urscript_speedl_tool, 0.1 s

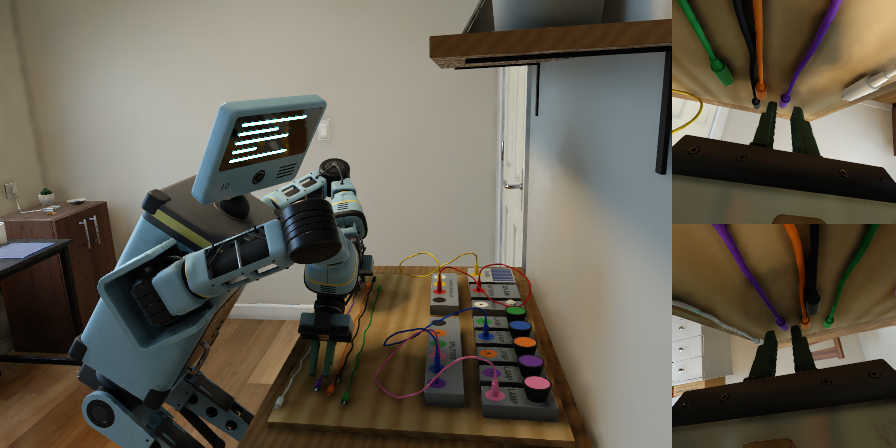R -68 585 1052, -18 67 -72, 97 0 -24, 19. L 35 587 1603, 14 68 72, -98 0 19, 19. Base. Camera 631, -1 25 97, 100 6 0

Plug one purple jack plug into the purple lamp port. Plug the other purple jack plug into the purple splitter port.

speedl(in_tool([0.027, -0.006, 0.041, 0.00, 0.00, 0.00]), a=5) # right
rq_move(211) # right
speedl(in_tool([0.030, -0.002, 0.039, 0.00, 0.00, 0.00]), a=5) # left
rq_move(211) # left
set_base([0.000, 0.000, 0.00])
